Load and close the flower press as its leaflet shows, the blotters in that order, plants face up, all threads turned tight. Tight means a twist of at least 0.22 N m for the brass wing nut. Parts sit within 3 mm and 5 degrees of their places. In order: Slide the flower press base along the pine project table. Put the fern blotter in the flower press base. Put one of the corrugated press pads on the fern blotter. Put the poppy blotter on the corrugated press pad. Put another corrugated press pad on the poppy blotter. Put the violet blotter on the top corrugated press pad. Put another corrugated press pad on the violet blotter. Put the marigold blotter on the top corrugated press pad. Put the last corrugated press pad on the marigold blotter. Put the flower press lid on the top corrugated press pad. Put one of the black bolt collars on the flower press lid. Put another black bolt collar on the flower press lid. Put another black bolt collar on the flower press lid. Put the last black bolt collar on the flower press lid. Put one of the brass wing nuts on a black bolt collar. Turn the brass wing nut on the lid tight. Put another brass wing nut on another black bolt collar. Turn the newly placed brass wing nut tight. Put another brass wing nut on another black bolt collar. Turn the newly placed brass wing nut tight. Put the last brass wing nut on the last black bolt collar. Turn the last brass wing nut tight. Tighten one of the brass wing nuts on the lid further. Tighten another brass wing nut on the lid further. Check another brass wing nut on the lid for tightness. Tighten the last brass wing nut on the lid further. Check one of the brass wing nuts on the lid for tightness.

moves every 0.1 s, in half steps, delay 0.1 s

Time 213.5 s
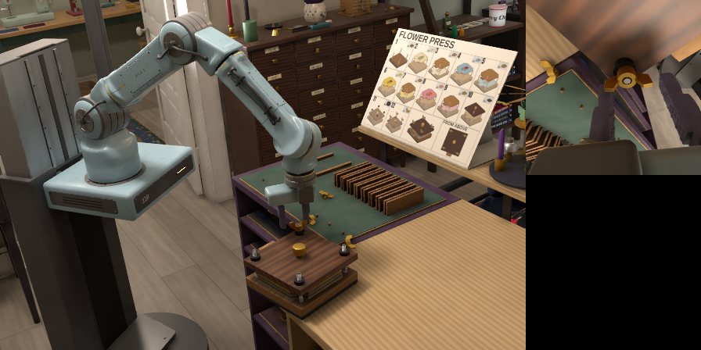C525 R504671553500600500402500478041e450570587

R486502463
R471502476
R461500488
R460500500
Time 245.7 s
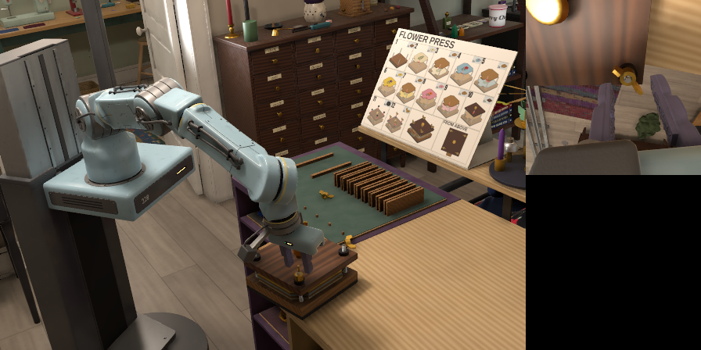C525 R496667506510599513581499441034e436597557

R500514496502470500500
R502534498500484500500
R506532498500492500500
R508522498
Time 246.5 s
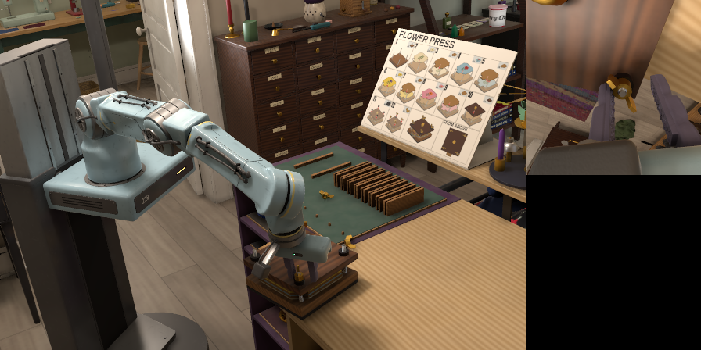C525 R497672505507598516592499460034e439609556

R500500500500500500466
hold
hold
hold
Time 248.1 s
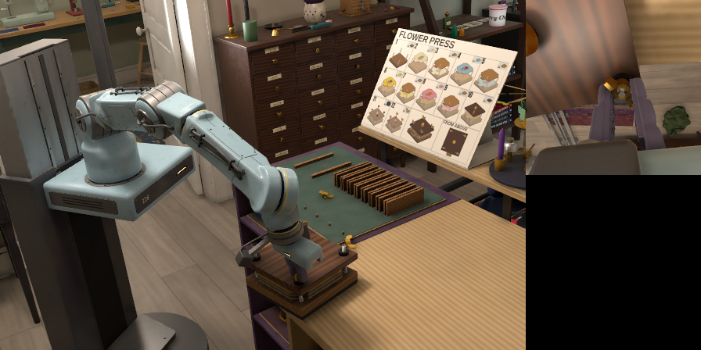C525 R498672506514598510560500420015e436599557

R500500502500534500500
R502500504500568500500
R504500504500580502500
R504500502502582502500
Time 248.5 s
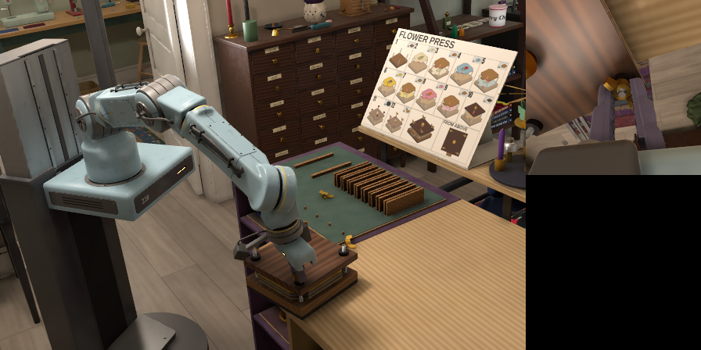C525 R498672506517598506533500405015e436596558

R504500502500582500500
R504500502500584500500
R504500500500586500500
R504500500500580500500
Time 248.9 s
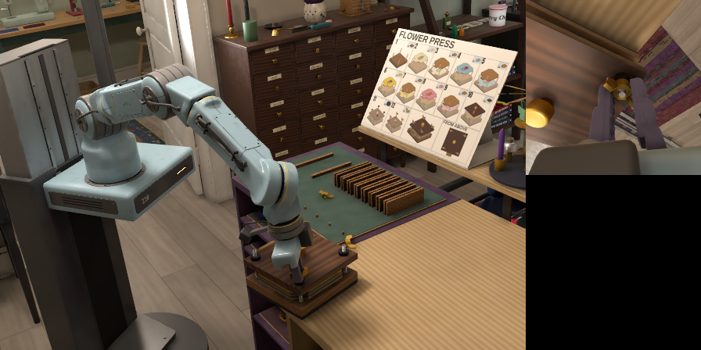C525 R500672506517599497474501403016e440591563

R502500500498552500500
hold
hold
R500500502500504500500
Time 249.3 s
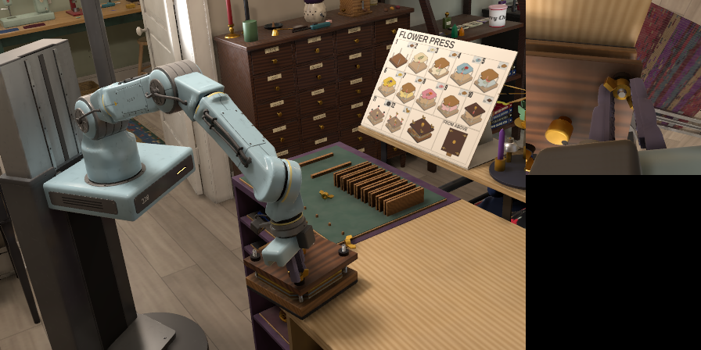C525 R500672506515599492448501415015e443590566

hold
R500500502500504500500
R500500500500526500500
R502500500500554500500
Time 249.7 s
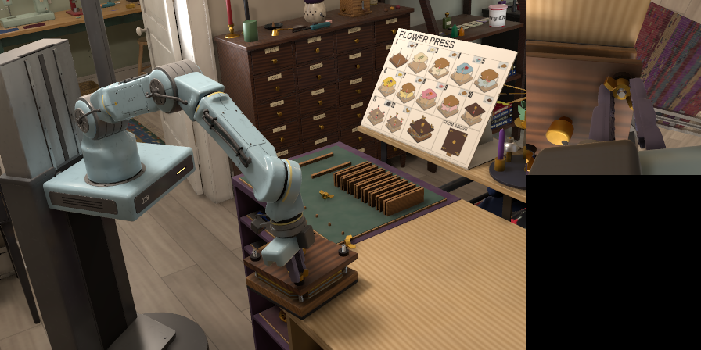C525 R500672506515599492445501417015e443590566

R504500498500570500500
R504500498498574500500
R502500498498562502500
R500500500500500500500
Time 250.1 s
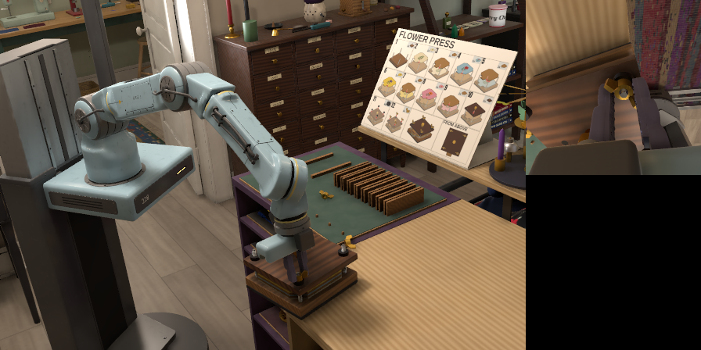C525 R501673505510599488415502448019e448591570

hold
hold
hold
hold
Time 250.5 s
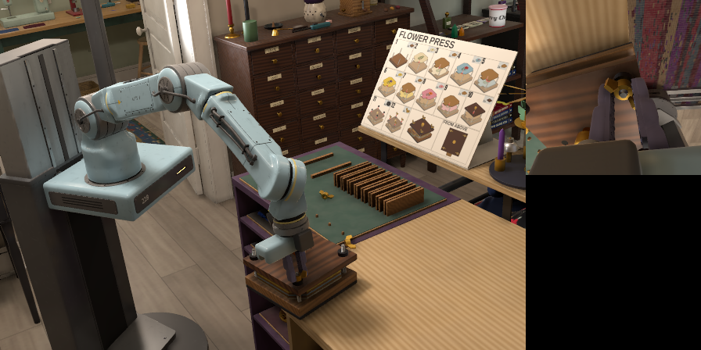C525 R500673505511599490419503442017e447591569

hold
hold
hold
hold
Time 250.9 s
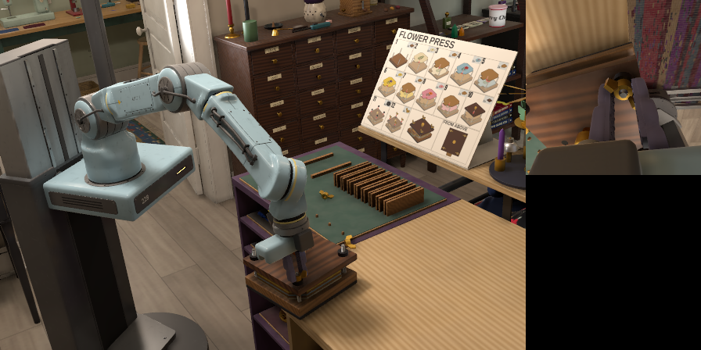C525 R500673505510599490419502442017e447591569

hold
hold
hold
hold
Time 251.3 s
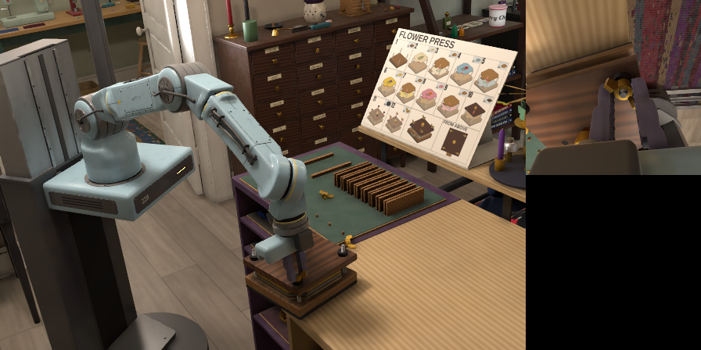C525 R500673505510599490419503442017e447591569

hold
hold
hold
hold
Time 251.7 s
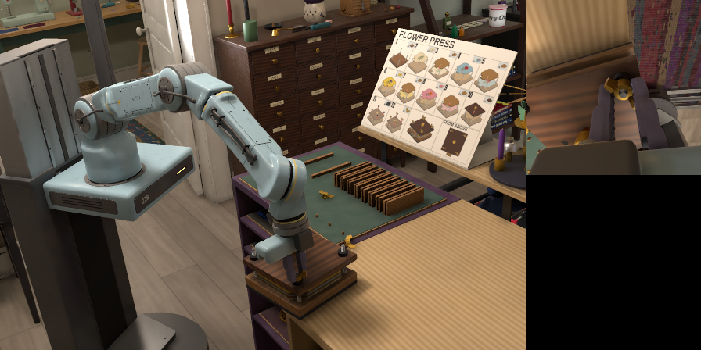C525 R500673505510599490419503442017e447591569

R500500500500500500500
hold
hold
hold
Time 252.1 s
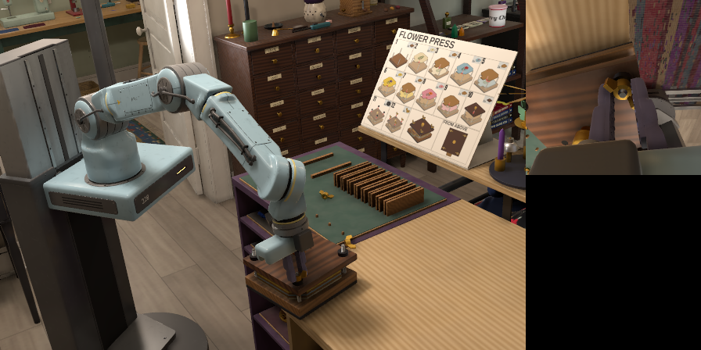C525 R500672505511599491420503440016e446591569

R500500500500500500500
hold
hold
hold
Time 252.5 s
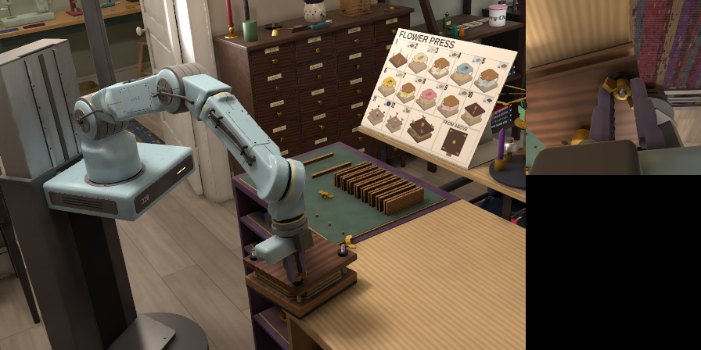C525 R500672505511599491421503439016e446591568

hold
R502500500498504500514
hold
hold
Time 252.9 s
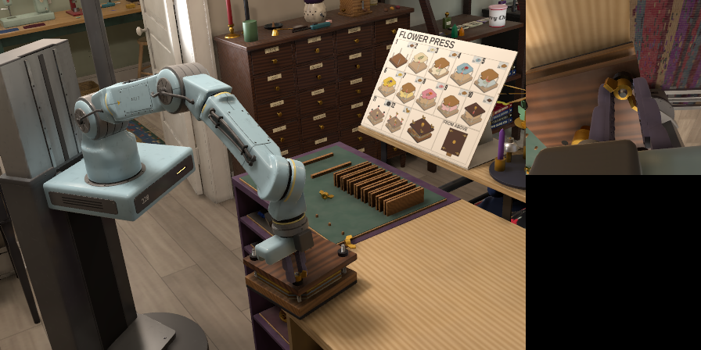C525 R500673506511599491420503440029e446591569

hold
R498500498500500500500
hold
hold
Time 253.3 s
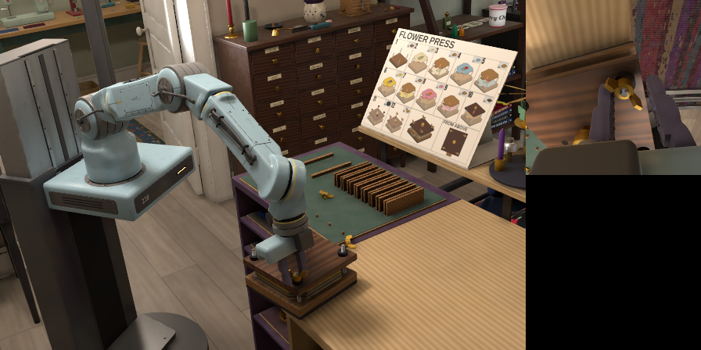C525 R500672506511599491420503440030e447591569

R502488500500492500522
R506476500500486500500
R508464502
R506464506500496500500
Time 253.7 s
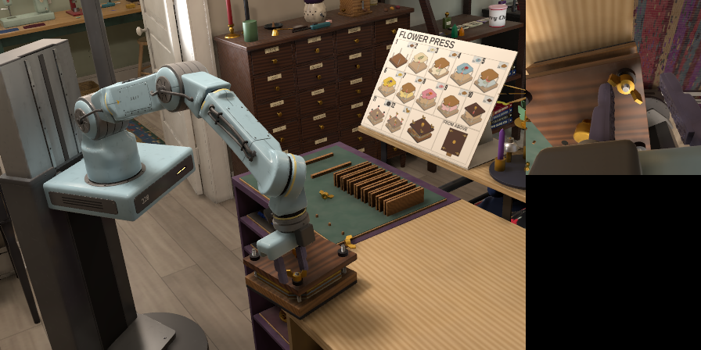C525 R501669506511599492424503435049e446590568

R511476517498492502500
R520492533498484504500
R533502564500472508500
R545502590501460512500
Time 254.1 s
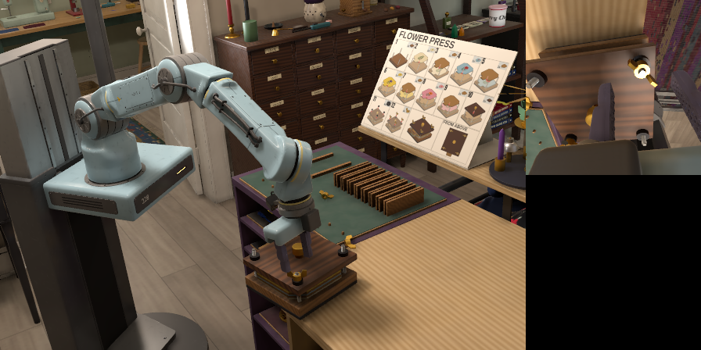C525 R504665511510599492430501429052e447587571

R550504609499452514500
R548510614499450514500
R542516614499450514500
R539520622499446512500
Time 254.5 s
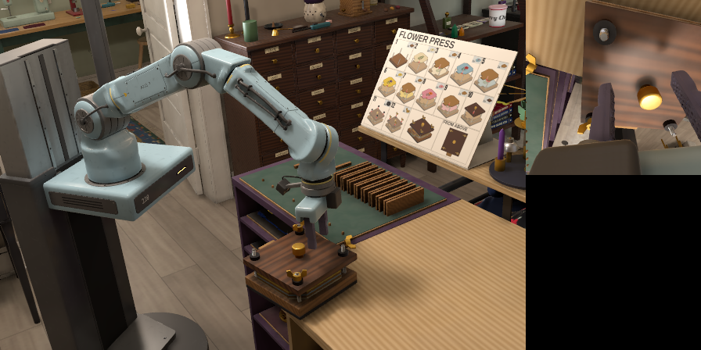C525 R514666534503600494460495409052e454583582

R533524624499444512500
R526524621499446512500
R525526625499446512500
R519526625499444512500
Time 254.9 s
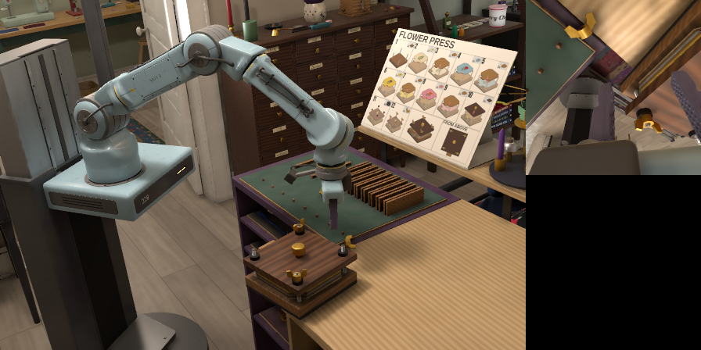C525 R521672561496600492500492400052e460579595

R511524624499444512500
R507524626501442512500
R501524624501442512500
R496526620499444510500
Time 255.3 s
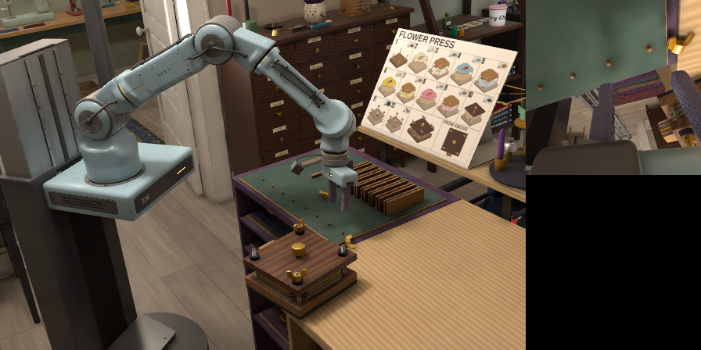C525 R523677589492599489543493410052e465577609

R491526623499442510500
R486524621501442510500
R484520607501446510500
R483518591500454508500
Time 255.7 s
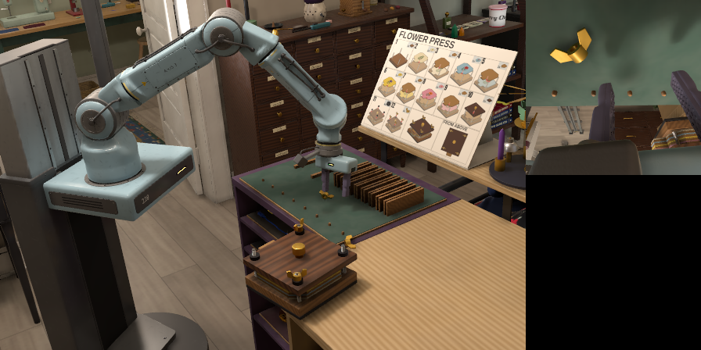C525 R521683615490598484577497437052e467576623

R485512563500468506500
R490508539500480504500
R495502516
hold
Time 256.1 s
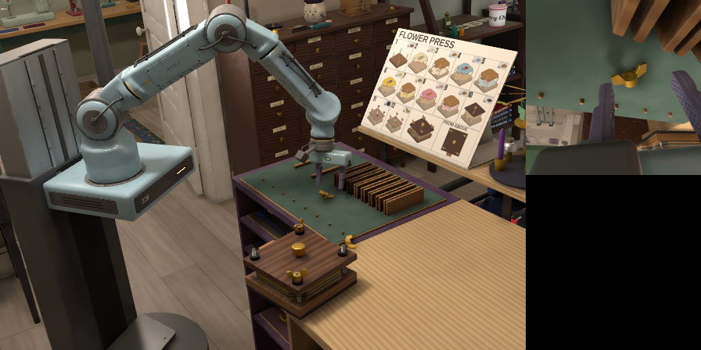C525 R518685627490598481589501455052e468575631

hold
hold
hold
hold
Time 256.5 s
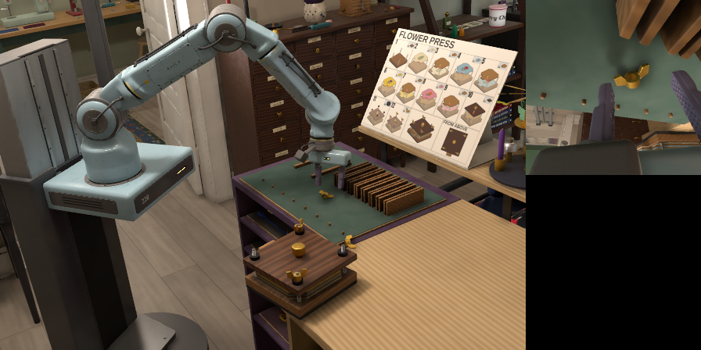C525 R518685627490598481589501455052e468575631

hold
hold
hold
hold
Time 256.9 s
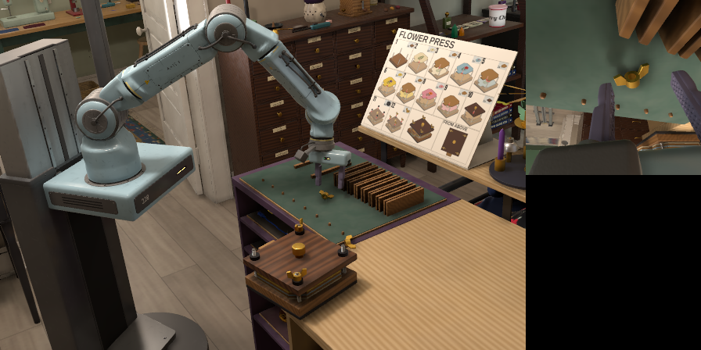C525 R518685627490598482589501455052e468575631

hold
hold
hold
hold
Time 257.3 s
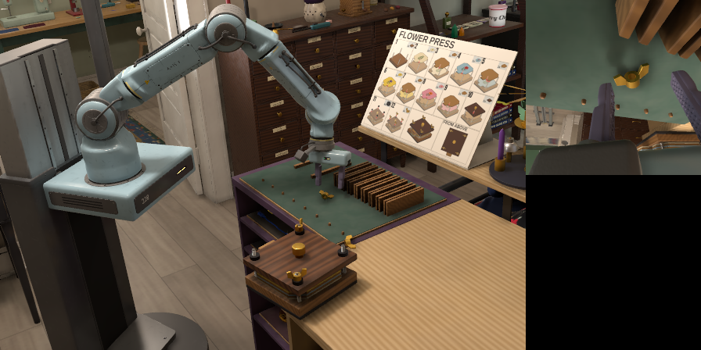C525 R518685627490598481589501455052e468575631

hold
R498518498500500498500
R494534494500502498500
R494534492
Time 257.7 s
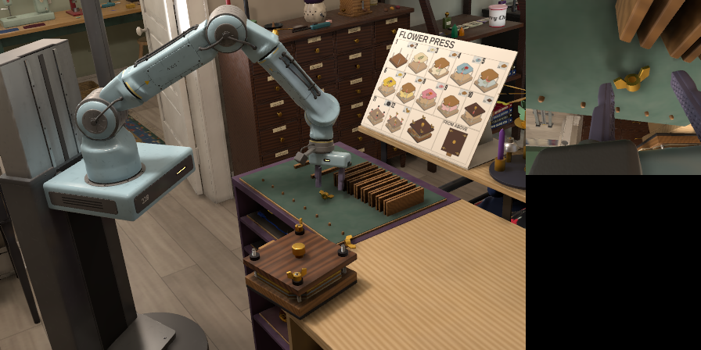C525 R518687627491598481589500455052e468576631

R500524494
R502512498
hold
hold
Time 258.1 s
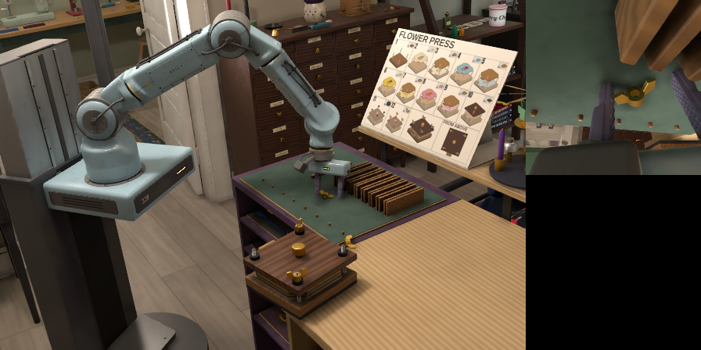C525 R518691626491598482589500454052e470579631

R500502500500500500480
hold
hold
hold
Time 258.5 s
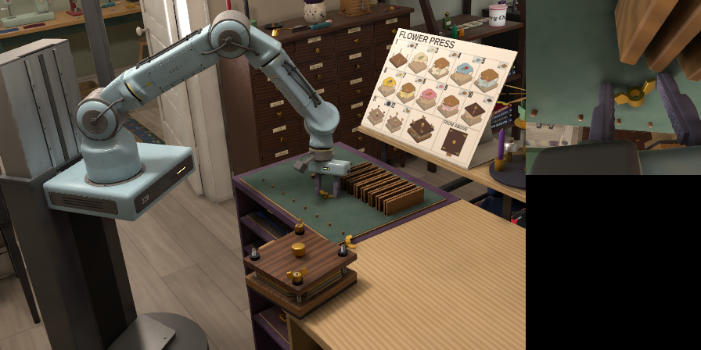C525 R518691626491598482589500454038e470579631

hold
hold
hold
R500502500500500500490
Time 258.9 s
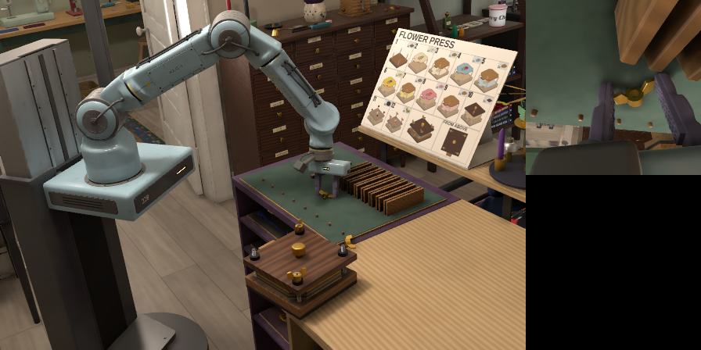C525 R518691626491598482589500454037e470579631

hold
hold
hold
hold
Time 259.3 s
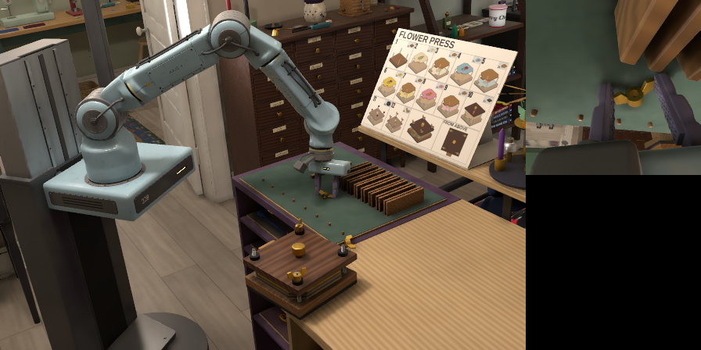C525 R518691626491598482589500454037e470579630

hold
hold
hold
hold
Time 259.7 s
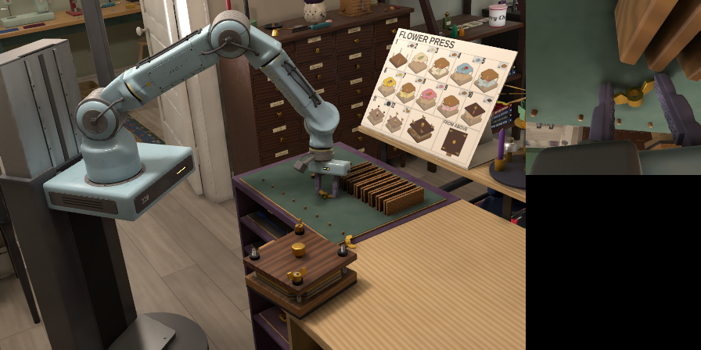C525 R518691626491598482589500454037e470579630

hold
hold
hold
hold
